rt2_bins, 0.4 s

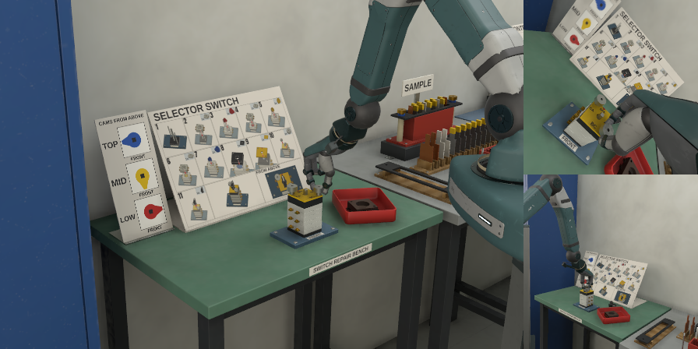R 300 -421 123, -3 -3 -100, 52 -85 1, 8, tips 13 30 124, 16 62 124, 6 44 66. Base. Camera 698 1120 757, -16 -92 -36, -99 17 0

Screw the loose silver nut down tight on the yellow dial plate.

0 127 127 128 149 93 69 255 129 128 128 128 128 128 128 129 126 128 128 128
